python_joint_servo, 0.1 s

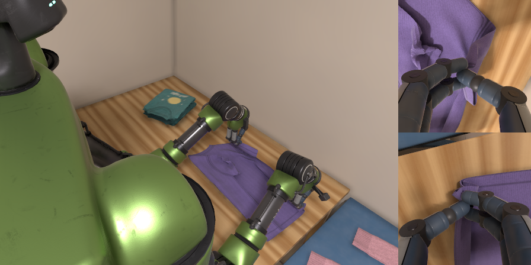R joints -9 23 97 -12 -73 -166, 676 -154 44, 15 -2 -99, -98 11 -15, 0, tips 0 -3 140, 12 5 143, -12 5 144. L joints -9 27 97 -11 -74 -169, 698 154 87, 19 2 -98, 98 8 20, 0, tips 0 -1 139, 12 -5 144, -12 -1 143. Torso joints 505. Base. Camera -9 -394 819, 53 57 -63, 76 -65 5
right.servo_j([-0.157, 0.403, 1.694, -0.208, -1.271, -2.902])
right.gripper.move(0.000)
right.move_thumb(0.000, -0.003, 0.140)
right.move_index(0.012, 0.005, 0.143)
right.move_middle(-0.012, 0.005, 0.144)
left.servo_j([-0.152, 0.473, 1.701, -0.195, -1.296, -2.942])
left.gripper.move(0.000)
left.move_thumb(0.000, -0.001, 0.139)
left.move_index(0.012, -0.005, 0.144)
left.move_middle(-0.012, -0.001, 0.143)
torso.move(0.505)
base.move(0.000, 0.000, 0.000)

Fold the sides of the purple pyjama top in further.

right.servo_j([-0.160, 0.391, 1.710, -0.212, -1.273, -2.900])
right.move_thumb(0.000, 0.016, 0.128)
right.move_index(0.012, -0.012, 0.134)
right.move_middle(-0.012, -0.013, 0.134)
left.servo_j([-0.156, 0.444, 1.742, -0.199, -1.299, -2.940])
left.move_thumb(0.000, -0.017, 0.129)
left.move_index(0.012, 0.015, 0.133)
left.move_middle(-0.012, 0.015, 0.134)
